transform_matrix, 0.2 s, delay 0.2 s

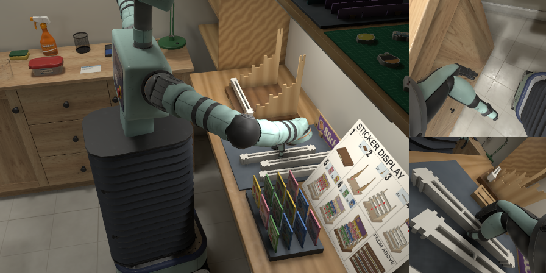R 439 -311 889, 1 1 -100, 13 99 1, 21, tips 13 24 105, 18 58 106, 3 56 106. L 68 430 752, -24 -52 -82, -34 -74 57, 81, tips 13 10 103, 18 -89 104, 3 -90 105. Base. Camera -162 -1284 1844, 24 75 -62, 95 -32 -1
right matrix: -0.992 0.128 0.006 0.439 0.128 0.992 0.006 -0.311 -0.005 0.006 -1.000 0.889; gripper: 0.021; thumb: 0.013 0.024 0.105; index: 0.018 0.058 0.106; middle: 0.003 0.056 0.106
left matrix: 0.907 -0.344 -0.242 0.068 -0.420 -0.743 -0.521 0.430 -0.001 0.574 -0.819 0.752; gripper: 0.081; thumb: 0.013 0.010 0.103; index: 0.018 -0.089 0.104; middle: 0.003 -0.090 0.105
base: 0.000 0.000 0.000

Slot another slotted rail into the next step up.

right matrix: -0.992 0.128 0.006 0.439 0.128 0.992 0.006 -0.310 -0.005 0.006 -1.000 0.889; gripper: 0.003; thumb: 0.013 0.029 0.104; index: 0.017 0.048 0.104; middle: 0.003 0.049 0.104
left matrix: 0.907 -0.344 -0.242 0.068 -0.420 -0.743 -0.521 0.430 0.000 0.574 -0.819 0.752
